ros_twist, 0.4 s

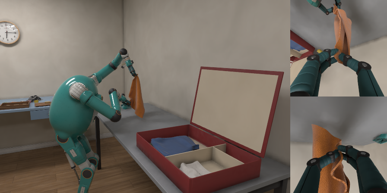R 413 187 165, 59 56 -57, -69 72 -1, 0, tips 0 -4 142, 12 6 144, -12 8 145. L 469 203 439, 45 -11 -89, 20 98 -2, 0, tips 0 7 143, 12 -7 144, -12 -8 145. Base. Camera 460 -1800 608, 5 98 -18, 100 -5 0

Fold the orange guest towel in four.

right_twist: {linear: {x: -0.011, y: -0.076, z: 0.055}, angular: {x: -0.06, y: 0.05, z: 0.50}}
right_gripper: {position: 0.000}
right_thumb: {thumb_x: 0.000, thumb_y: 0.003, thumb_z: 0.000}
right_index: {index_x: 0.000, index_y: 0.000, index_z: 0.000}
right_middle: {middle_x: 0.000, middle_y: -0.003, middle_z: 0.000}
left_twist: {linear: {x: -0.026, y: 0.027, z: -0.016}, angular: {x: 0.01, y: 0.01, z: -0.48}}
left_gripper: {position: 0.000}
left_thumb: {thumb_x: 0.000, thumb_y: 0.000, thumb_z: 0.000}
left_index: {index_x: 0.000, index_y: 0.000, index_z: 0.000}
left_middle: {middle_x: 0.000, middle_y: 0.000, middle_z: 0.000}
cmd_vel: {linear: {x: 0.000, y: 0.000}, angular: {z: 0.000}}
